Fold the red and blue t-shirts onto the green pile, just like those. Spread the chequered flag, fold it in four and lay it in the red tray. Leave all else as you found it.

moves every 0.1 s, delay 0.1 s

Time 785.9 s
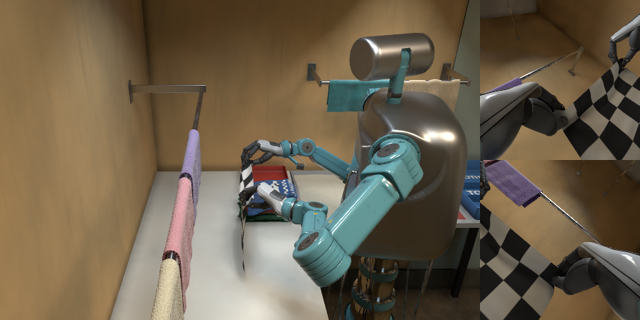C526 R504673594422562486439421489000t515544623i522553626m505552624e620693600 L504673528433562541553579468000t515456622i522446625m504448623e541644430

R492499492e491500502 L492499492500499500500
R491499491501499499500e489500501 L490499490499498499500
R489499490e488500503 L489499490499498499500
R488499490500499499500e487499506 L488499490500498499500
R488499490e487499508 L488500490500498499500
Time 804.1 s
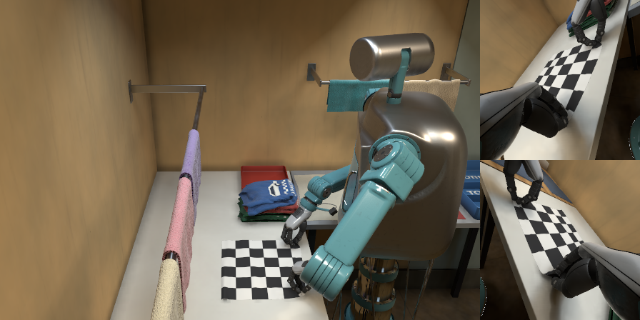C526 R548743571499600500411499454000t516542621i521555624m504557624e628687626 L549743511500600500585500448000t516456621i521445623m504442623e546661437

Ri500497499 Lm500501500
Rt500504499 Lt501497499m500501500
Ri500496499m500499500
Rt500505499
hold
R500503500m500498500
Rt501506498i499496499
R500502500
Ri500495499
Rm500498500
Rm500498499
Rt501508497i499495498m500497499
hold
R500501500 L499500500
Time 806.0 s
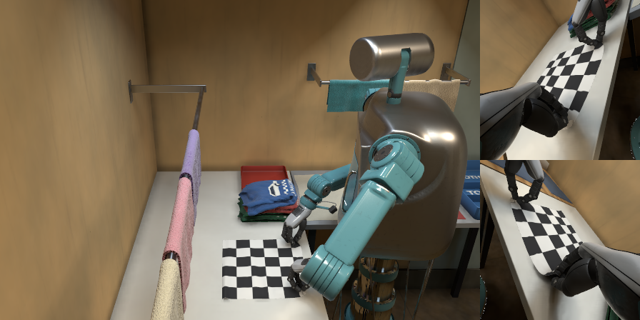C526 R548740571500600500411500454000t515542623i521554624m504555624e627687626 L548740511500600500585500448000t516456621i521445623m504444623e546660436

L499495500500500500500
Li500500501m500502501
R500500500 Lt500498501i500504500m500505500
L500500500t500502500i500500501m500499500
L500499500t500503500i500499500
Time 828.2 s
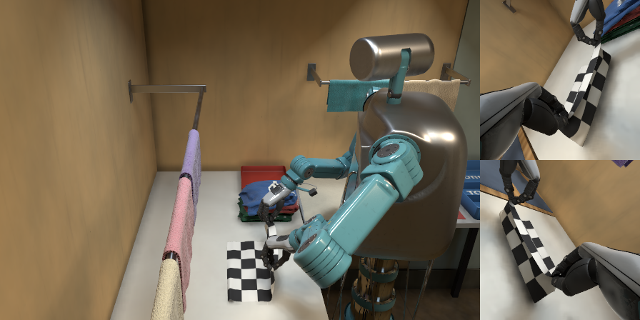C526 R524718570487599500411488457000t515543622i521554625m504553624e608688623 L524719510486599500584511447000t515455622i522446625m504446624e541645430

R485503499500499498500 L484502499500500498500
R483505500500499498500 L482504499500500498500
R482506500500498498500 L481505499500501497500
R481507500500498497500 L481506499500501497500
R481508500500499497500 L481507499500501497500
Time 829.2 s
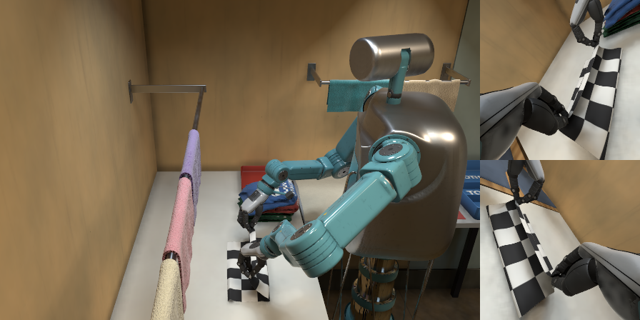C526 R506725570496600500412496452000t515543622i521554625m504553624e590685618 L506725509496600500584503445000t515455622i522446625m504446624e536640433

R484514500500498497500 L484513499500501497500
R485513500500498497500 L485514499500501497500
R486513500500499497500 L486514499500501497500
R487514500500499497500 L487514499500501497500
R490513500500499498500 L490513499500501498500
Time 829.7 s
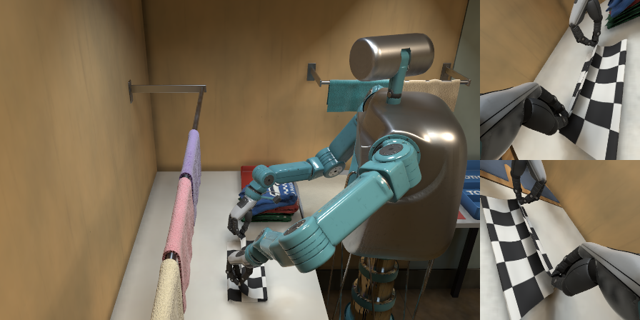C526 R499732570502600500413501450000t515543622i521554625m504554624e583683615 L499732509502600500583499444000t515455622i522446625m504446624e534641437

R492510500500499498500 L492511499500501498500
R495508499 L495508500
R496505500 L495505500t502487495
R498503500
hold
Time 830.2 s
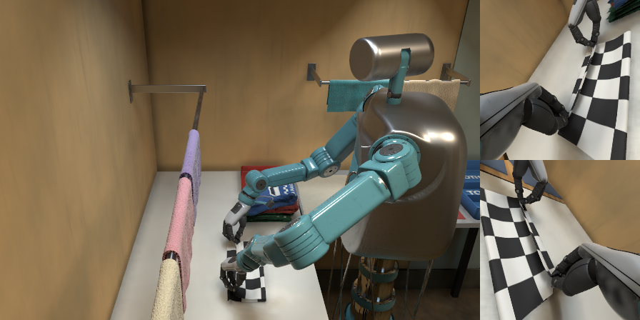C526 R495737570505600500414504449000t515543622i521554625m504554624e578681612 L495737508505600500582496443000t515455622i522446625m504446624e532643440

Li498511495m500504498
Lt502487494
hold
Li499512495
R500500500500500499500
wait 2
R500500500
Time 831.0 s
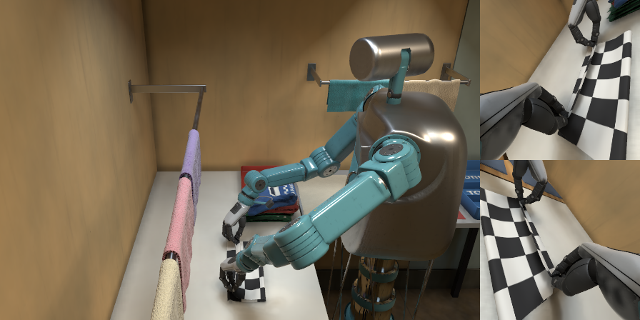C526 R495737570505600500414505449000t515543622i521554625m504554624e578681612 L495737508505600500582496443000t514455622i521446625m504446624e532643440

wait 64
R502498500 L502498499
R504495500 L504495499500500499500
R507492500 L507492500
R509489500 L509489500e501492495
R512486500 L512486500e502491492
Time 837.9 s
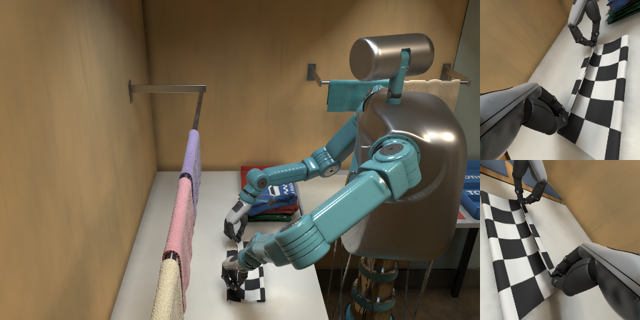C526 R497735570505600500414504449000t515543622i521554625m504554624e579682613 L497735508506600500582495443000t515455622i521446625m504446624e532642439

R515484500 L515484500e503491491
R518484500500500499500 L518483499500499499500
R518483501500501498500 L519482499
R519484500 L520484500500500498500
R520484500501500498500 L520485500
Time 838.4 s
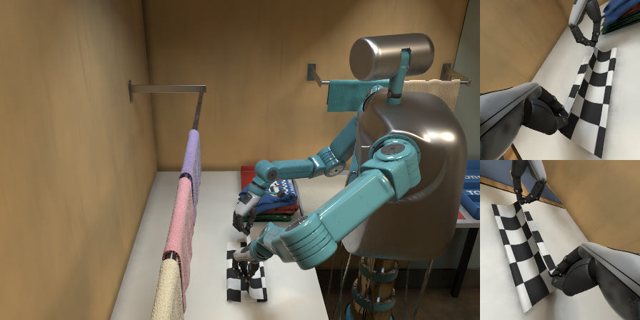C526 R506726570507600500414505450000t515543622i521554625m504554624e585683617 L506726508506600500582495443000t515455622i521446625m504446624e534637434

R521486500501499497500 L520486500500500497500
R522487500500500497500 L521487500500500497500
R522489500500500497500 L522489500500500497500
R521491500500500496500 L522491500499500497500
R518493500 L519493500499500497500
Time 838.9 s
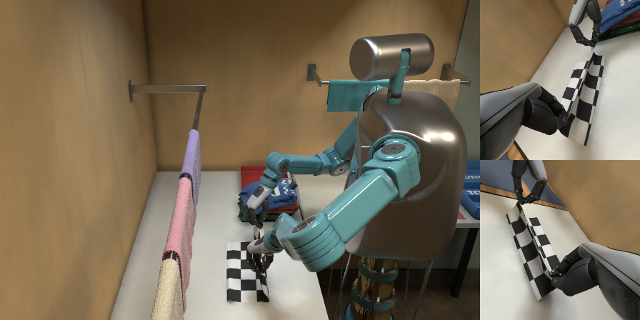C526 R518719570511599500414510450000t515543622i521554625m504554624e591685622 L518719508511599500582491443000t515455622i521446625m504446624e538634429

R515495500500500497500 L515495500500500497500e501496498
R512497500 L511497500
R508498500500500498500 L508498500
L505499499500500499500
R501500500
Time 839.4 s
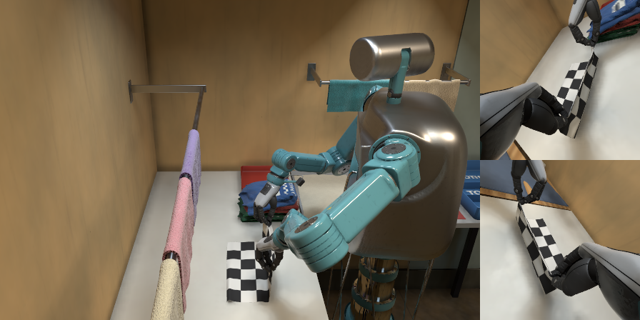C526 R524717569514599500414513450000t515543622i521554625m504554624e593685623 L524717508514599500582489443000t515455622i521446625m504446624e538634428

L500500500
hold
hold
hold
hold
hold
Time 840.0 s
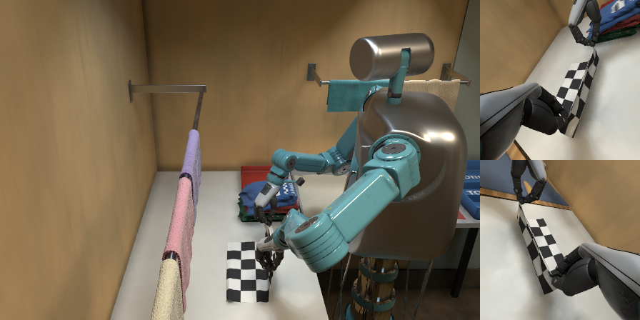C526 R524717569515599500414513450000t515543622i521554625m504554624e593685623 L524717508514599500582488443000t515455622i521446625m504446624e538634428

hold
hold
hold
hold
hold
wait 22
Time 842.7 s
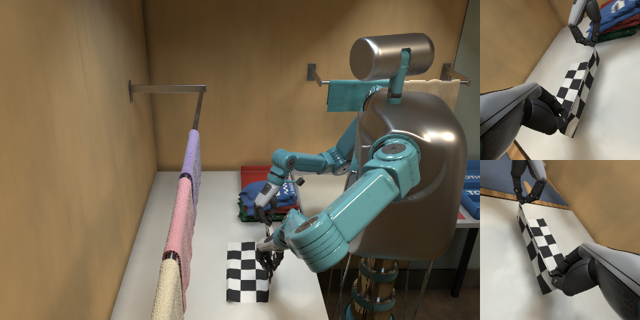C526 R524717569515599500414513450000t515543622i521554625m504554624e593685623 L524717508514599500582488443000t515455622i521445625m504446624e538634428

hold
R497501500 L497501500
R494501500500500499500 L494502500500500499500
R491502500500500498500 L490503500500501498500
R487504500500500498500 L487504499500501497500
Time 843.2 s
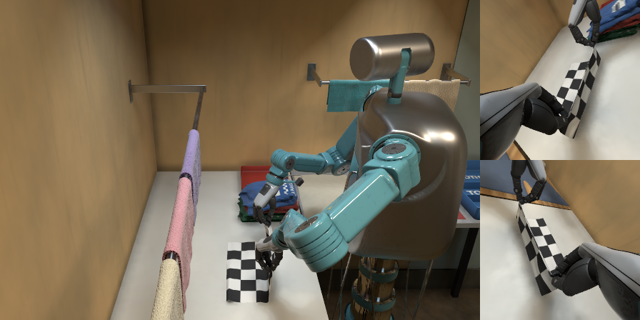C526 R523718569515599500415513450000t515543622i521554625m504554624e592685622 L523718508515599500581488443000t515455622i521445625m504447624e538633428

R484507499500500497500 L484507499500500496500
R481509499500500496500 L481509499500500496500
R480511499500499496500 L480511500500500496500
R480512500500500496500 L480512499500500496500
R482513500500500496500 L481514499500500495500
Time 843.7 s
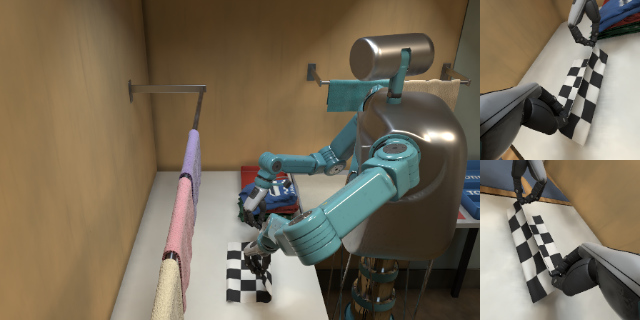C526 R514721569521598500416519449000t515543622i521554625m504554624e584683619 L515721508522598500580482443000t515455622i521445625m504446624e535632432

R483515500500500495500 L482515499500500495500e487497516
R484518499500500495500 L483517500500500495500
R485519500500500496500 L485518500500500495500
R487519500500500496500 L487519499500500495500e492507515
R489518499500500496500 L489519499500500496500e495511513
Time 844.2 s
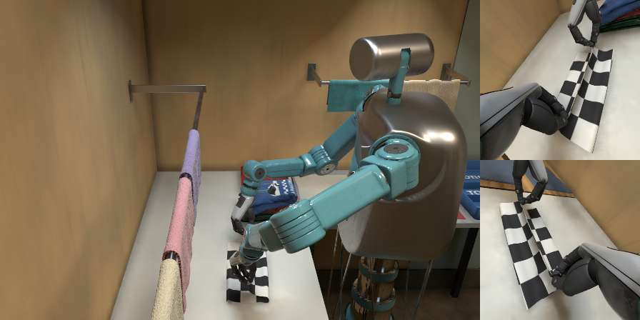C526 R506730569530595500418526449000t515543622i521554625m504554624e575679613 L506730508531595500578475442000t515455622i521446625m504446624e528632440

R491516500500500496500 L491517500500500496500e497512511
R493514500500500497500 L493514500500500497500e498511509
R496511500500500498500 L496511500500500498500e500509505
R497507500501500499500 L497507500e501508502
hold
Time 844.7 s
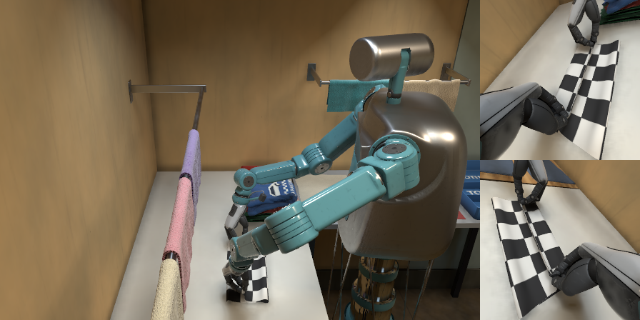C526 R502738569537593500420532449000t515543622i521554625m504554624e569676607 L502738508537593500576470442000t515455622i521446625m504446624e527637446

R500501500500500500500 L500501499
hold
hold
hold
hold
hold
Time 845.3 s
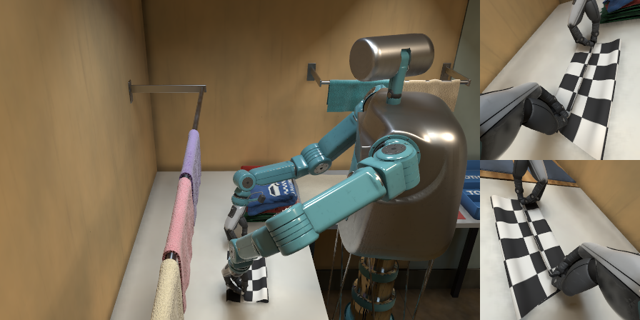C526 R502739569537593500420532449000t515543622i521554625m504554624e568676607 L502739507537593500576470442000t515455622i521446625m504447624e527638446

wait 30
R499500500 L499500501500499500500
R498500499500500501500t501509497i499493497m500498499 L498500501500499501500t502492497i499509497m500502500
R497500499500500502500t500498500i500501499m500503500 L498500501500499502500t501503500i500500499m500496501
R498500499500501503500t500492502i500504501m500505501 L498500502500500503500t500509502i500497500
R498500498500501505500t500485502i500510501m500510501 L498500502500500505500t500516502i500490500m500490501
R498500498500500507500t500490502i500506501m500505501 L498499502500500507500t501511502i500494501m500496501
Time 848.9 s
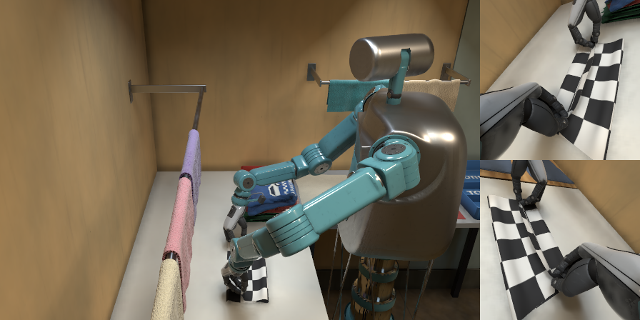C526 R500739568533594500418528450008t515536624i521559625m504559625e569676607 L500739508533594500578473443006t515463624i521442625m504442625e527639445

R498500498500500508500t500491500i500508500m500507500 L498499501500500508500t500509501i500492501m500493501
R498499498500500508500t500498500i500502500m500502500 L498499502500500508500t500503500i500498500m500498500
R498500499500500509500t500494500i500506500m500507500 L497500502500500508500t500507500i500493500m500493500
R497499499500500509500t500498500i500502500m500502500 L497500502500500509500t500501500i500499500m500499500
R497499498500500508500t500493500i500507500m500507500 L498500502500500509500t500506500i500494500m500494500
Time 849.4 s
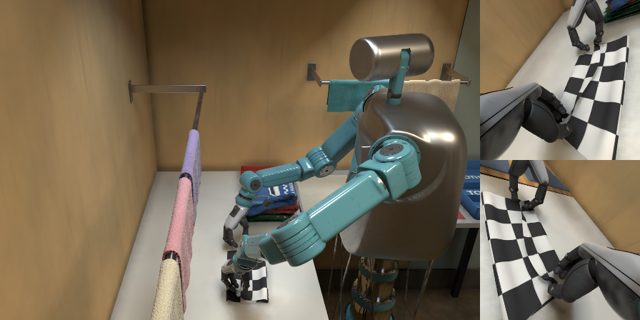C526 R498739568518598500415516450025t515527624i521567625m504568625e575680609 L499739509518598500581485443025t515473624i521433626m504434625e531643442

R497499498499500508500t500498500i500502500m500502500 L497499502500500508500t500502500i500499500m500498500
R497500499499500506500t500493500i500506500m500506500 L496499502500500506500t500507500i500493500m500493500
R495500499500500505500t500497500i500502500m500502500 L495500502500500505500t500502500i500498500m500498500
R494500498500500504500t500494500i500505500m500505500 L494500501500500504500t500506500i500494500m500494500e500501502
R493500498500500504500t500498500i500502500m500502500 L493500501500500504500t500502500i500499500m500498500
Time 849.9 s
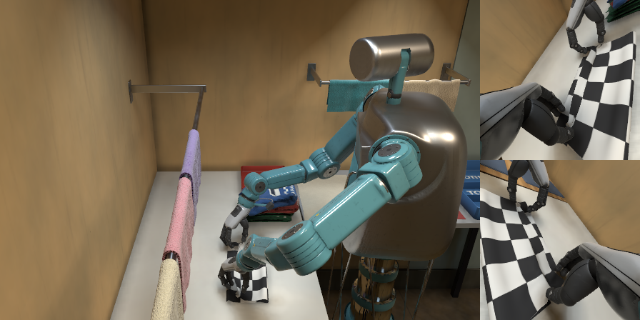C526 R496738567508600500414507450037t515521624i521573625m504573625e577681610 L496738510508600500582493443035t515478624i521428626m504428626e533646440

R492500499500500503500t500495500i500504500m500504500 L492500501500500504500t500506500i500495500m500495500
R492500499500500503500t500498500i500502500m500502500 L492500501500500503500t500502500i500499500m500499500
R491499499500500504500t500496500i500504500m500504500 L492500501500500503500t500505500i500495500m500495500
R491499499500500504500 L492499501500500504500
R491499499500500503500 L492499501500500503500
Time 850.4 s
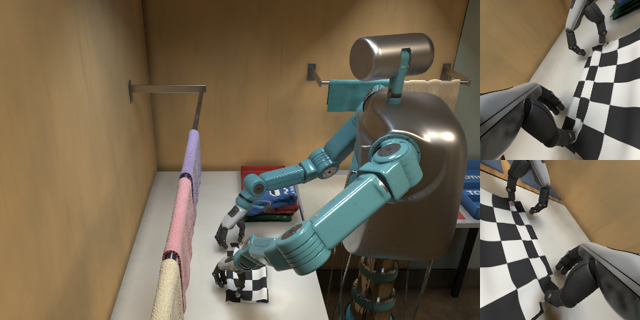C526 R492738566502600500413501450047t515516624i521578625m504578625e576681608 L492738511502600500582498443046t515484624i521423626m504423626e533647441

R492499499500500503500 L492499500500500503500
L494500500
hold
R500500500
hold
hold
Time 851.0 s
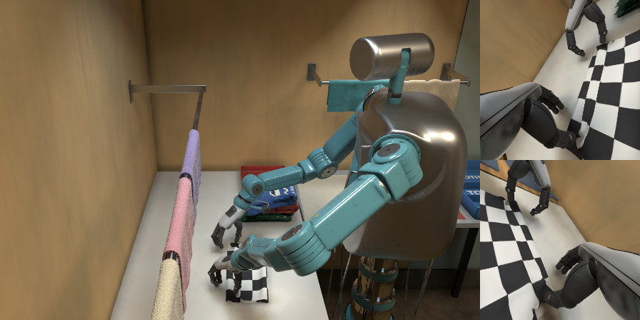C526 R489738566498600500413498450049t515515624i521579625m504579625e575680607 L489738511499600500582501443050t515486624i521421626m504421626e533648442

R496500500500500501500 L500498500500499500500t501499500i500501500m500501500
R492500500500500502500 L500497500t501497500i500503500m500503500
R491499500500499502500 L499494500500498499500t501494500m500502500
R492498500500500502500 L499492499500496499500t500498500m500502500
R493498500500500503500 L500491499500495499500i500502500
R495498500500500503500 L500492499500495499500t500495499i500505499m500503499
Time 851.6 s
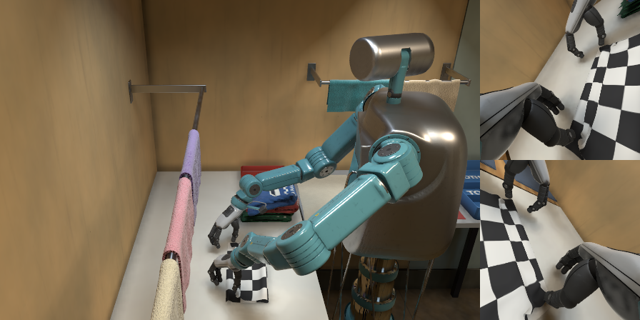C526 R485738566496600500414496449049t515515624i521579625m504579625e573679606 L489736511499600500584501446043t516482624i521424626m504423626e533647441

R497497500 L500495499500494500500t500499500i500503500m500503500
R498495500500499501500i500499500m500499500 L501498499500494500500t500496500i500505500m500505500
R500490501499495501500 L502500498500494500500t500497500m500505500
R503485502498491500500t501501500 L502499498500494500500i500505500m500505500
R504484503498489500500t501505500i500498500m500499500 L504500498500494500500t500497500i500503500m500504500
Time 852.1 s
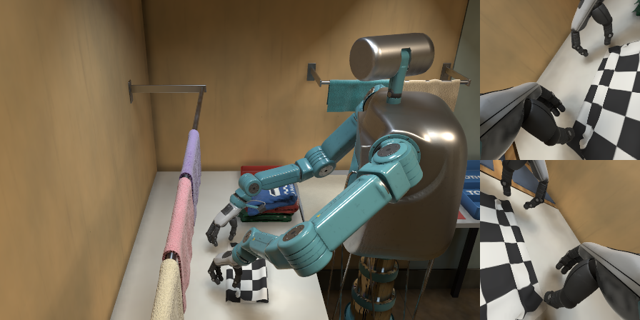C526 R484735566492600499415493447049t515515624i521578625m504579625e572678607 L489733510500600500589500455034t516478624i521430625m504428625e534647440

R505486502498488500500t500502500m500498500 L504500499500494500500t500497500i500503500m500504500
R506491502498488499500t500504500i500497500 L505500498500494500500t499497500
R507495502499488499500t500500501i500499500 L505500498500494500500t499497500i500503500m500503500
R508498503500489499500t500500501 L505500498499493500500t500497500
R510499502500488499500t499500500i500499500 L505499498499493500500i500503500e500501500
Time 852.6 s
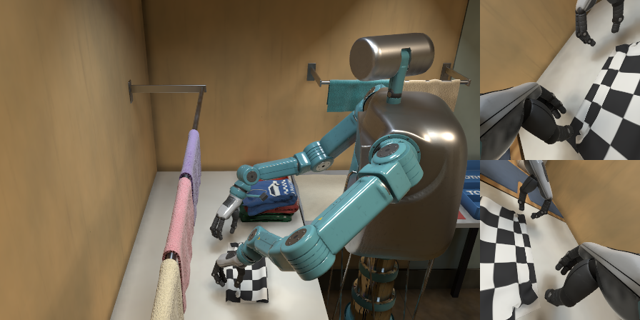C526 R487729567494600495428492431043t515519624i521576625m504577625e572676614 L491733509500600500594500465025t515474624i521434625m504434625e536649440

R511499502501488499500t500500499m500499500 L506499499500494500500t501491498i500506498m500503499
R513499503501488499500t500501499 L505500498500494500500t500497500i500503500m500504500
R514499502501488499500m500498500 L505500498500494500500t500497500m500503500
R515500502501488498500t500499500m501500500 L505501498500494500500i500500501m500501500
R515500502501489499500t500504500i500497500m500499500 L504501499500494500500t500492498i500506498m500503499
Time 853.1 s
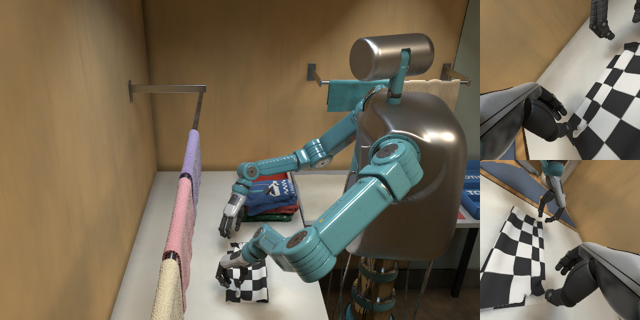C526 R493728568496600495445494417041t515519624i521575625m504575625e572675618 L494733508500600500597500477015t516468624i521439625m504438625e536651440

R515500502501489499500t500501500i500499500m500498500 L503501499500494500500t500498501i500501500m500502500
R516500503501488499500t500504500i500497500 L504502499500494500500t500498500i500502500m500501500
R516500502501488499500t500500501i500499500 L504503499500494500500t500503501i500499501m500500501
R516501502501488499500i501500500 L504504499500494500500t500499500i500501500m500501500
R516502502501488499500t500499500i500499500 L503504499500494500500t500495499i500503499m500502500
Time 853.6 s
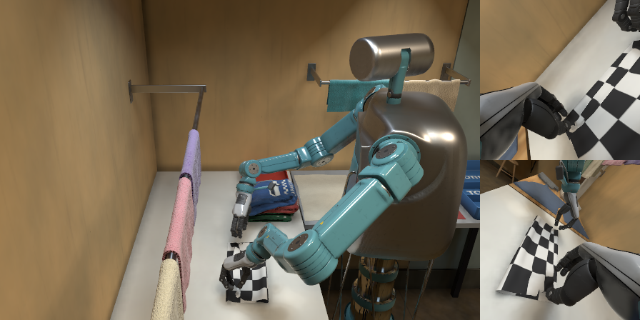C526 R502728569498600497465496406037t515521625i521572625m504573625e574675622 L496734507500600500599500489010t515465624i521441625m504440625e537653440

R516503502501488499500t500501500i500501500m500499500 L503505499500494500500t500499500i500501500m500501500
R516504501501488499500i500499500 L503505499500494500500t500497499i500503499m500502499
R516506502501489499500t500501500 L503506499500494500500t500501500i500499500m500501500
R516507502501489500500t500502500 L503506500500494500500t500497499i500502499
R514507501501491500500t500501500m500499500 L502505499500495500500t500502501i500498501m500499501e498503505
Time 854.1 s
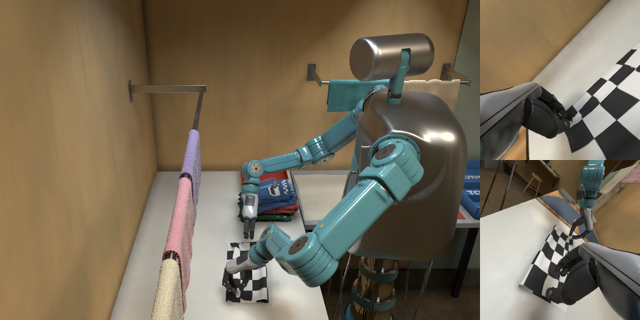C526 R510730570500600498484498401035t515522625i521572625m504572625e575675624 L498736507500600500600500499004t516462623i521444624m504442625e538656442

R512505501501493499500 L501504499500496500500t500497499i500502499m500501499
R509504501501495499500 L501503499500497500500t501491497i500506498m500503498
R506502500501496500500 L502503500499498500500t500502501i500499501m500500501
R503501500 Lt500501501i500498501m500500501
R501501500500499500500 Lt500497499i500502499m500502499
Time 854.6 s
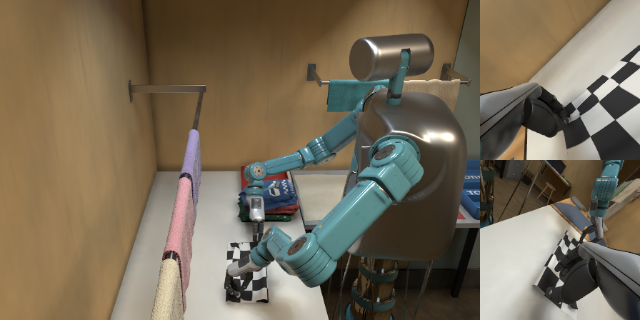C526 R515733571500600500496500400034t515522625i521571625m504571625e576676625 L499739506500600500600500505000t516458622i521446624m504444624e538657443

Lt499503501i500499501m500499500
R500500500 Li500498501
Lm500498501
L500501500
L500503500t500501500
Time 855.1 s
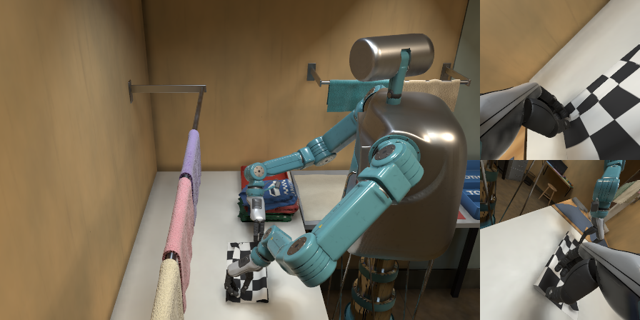C526 R516733571500600500497500400034t515522625i521571625m504571625e576676625 L499739506500600500600500506005t515463624i521443625m504442625e538657444

L500505500501500500500
L501506500
L501506499i500499500
L501506499
L501506499
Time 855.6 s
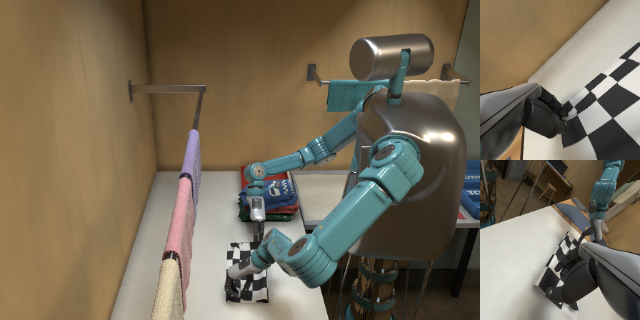C526 R516733571500600500497500400034t515522625i521571625m504571625e576676625 L499741506500600500600500506006t515464624i521443625m504442625e538659444

L501505500
L500500500
hold
hold
hold
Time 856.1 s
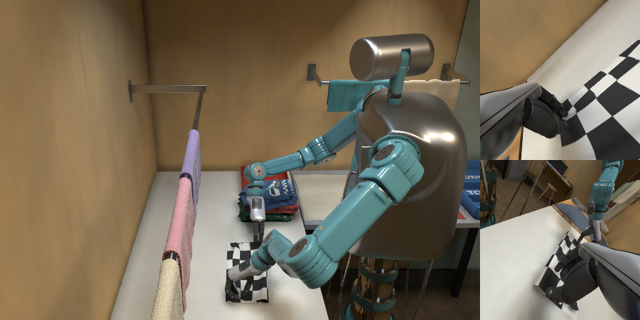C526 R516733571500600500497500400034t515522625i521571625m504571625e576676625 L499742506500600500600500506006t515464624i521442625m504442625e539659444

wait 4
L500501500t501502500i500498500m500498500
L499501500t500503500i500497500m500497500
L499501500t500502500m500498500
L498501500t500505501i500494501m500495501
L497501500m500496501
L497501500t501508500i501492501m500492500
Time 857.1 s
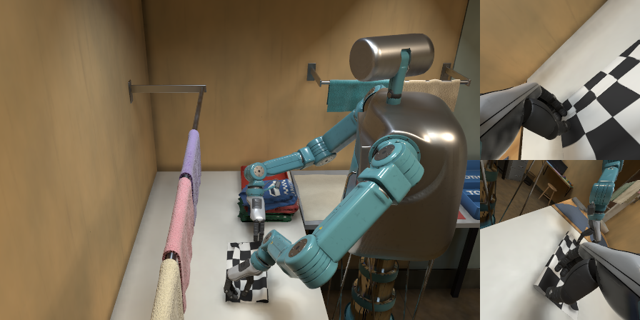C526 R516733571500600500497500400034t515522625i521571625m504571625e576676625 L499742506500600500600500506011t515466624i521440625m504440625e539659444

L497502499t501505500i501495501m500496500
L497501499t501509500i500491500m500495500
Lt500506500i500492500m500499500
L497501499t500510500i500489500m500496500
L497501500t500507500m500498500
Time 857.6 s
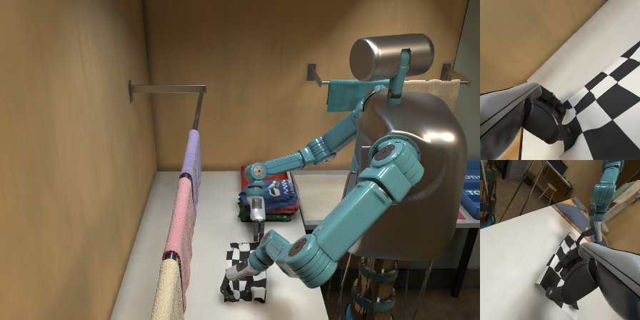C526 R516733571500600500497500400034t515522625i521571625m504571625e576676625 L497742506500600500600500505028t515475624i521431625m504433625e538659445

L497501500t500509500i500492500m500494500
L498501500m500494500
L498501499
L497501499t500498500i500499500m500499500
Lt500488499i500506500m500504500
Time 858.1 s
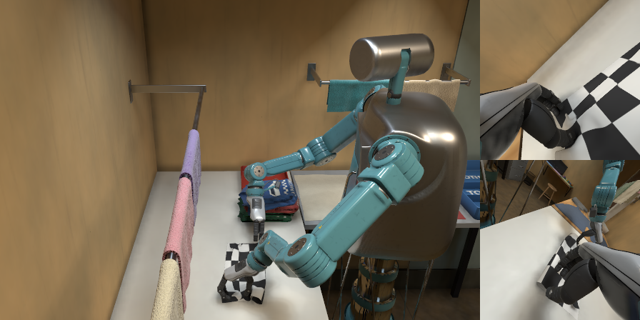C526 R516733571500600500497500400034t515522625i521571625m504571625e576676625 L496742506500600500600500506044t515484624i521423625m504427625e538659445

Lt501481497i499511499m500507499
Lt501479496i499513498m500507499
Lt501487497m500506499
Lt500497500i500503500
Lt499514504i501494502m500495502
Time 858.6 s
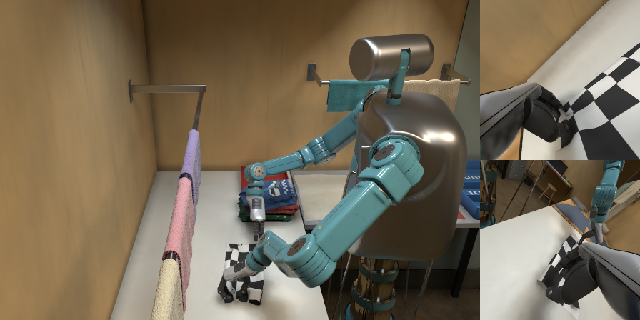C526 R516733571500600500497500400034t515522625i521571625m504571625e576676625 L495742506500600500600500506012t516463621i520436623m504435624e538659445

Lt499517504i501491502m500492502
Lt499513502i501491501m500492501
L500501500t500508501i500494501m500494501
Lt500506500i500498500m500496500
hold
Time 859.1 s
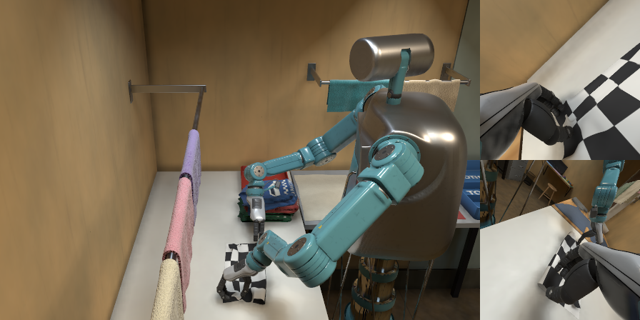C526 R516733571500600500497500400034t515522625i521571625m504571625e576676625 L495742506500600500600500506034t515477624i521427625m504428625e538659445

Lt500504500i500501500
hold
Lt500502501
Lm500500501
Lm500501500
Lt500501500m500502500
hold
Lt500501500
Lt500500501
